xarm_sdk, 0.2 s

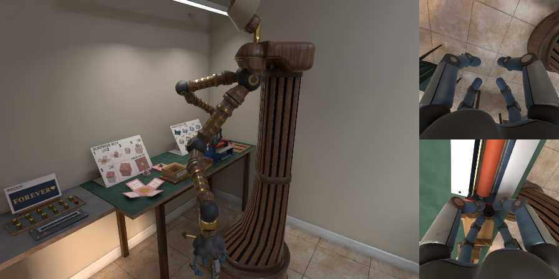R 311 -477 156, -1 0 -100, -48 88 1, 30, tips 0 -25 178, 25 0 178, 1 25 178, -25 0 178. L 257 739 -4, 0 0 -100, 52 -86 0, 59, tips 0 40 179, 39 0 179, 0 -39 179, -39 0 179. Base. Camera 190 1549 826, 8 -95 -30, -100 -8 0
right.set_servo_cartesian([311.0, -477.3, 155.9, 179.7, -0.4, -151.6])
right.set_gripper_position(133)
right.move_thumb(0.0, -25.4, 177.9)
right.move_index(24.8, 0.0, 177.7)
right.move_middle(0.6, 24.7, 177.7)
right.move_ring(-24.7, -0.3, 177.7)
left.set_servo_cartesian([256.7, 739.3, -3.7, 179.9, 0.2, 31.0])
left.set_gripper_position(258)
left.move_thumb(0.0, 39.5, 178.6)
left.move_index(39.3, 0.0, 178.6)
left.move_middle(0.0, -39.3, 178.6)
left.move_ring(-39.3, 0.0, 178.6)
base.move(0.0, 0.0, 0.0)

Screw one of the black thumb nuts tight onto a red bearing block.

right.set_servo_cartesian([310.3, -477.5, 155.0, 180.0, -0.1, -124.6])
right.set_gripper_position(151)
right.move_thumb(0.0, -27.1, 178.7)
right.move_index(26.6, 0.0, 178.5)
right.move_middle(-0.4, 27.7, 178.7)
right.move_ring(-27.7, -0.3, 178.7)
left.set_servo_cartesian([256.6, 739.0, -3.4, 179.9, 0.2, 31.0])
left.move_thumb(0.0, 39.7, 178.4)
left.move_index(39.8, 0.0, 178.4)
left.move_middle(0.0, -39.3, 178.4)
left.move_ring(-39.6, 0.0, 178.4)
base.move(0.0, 0.1, 0.0)
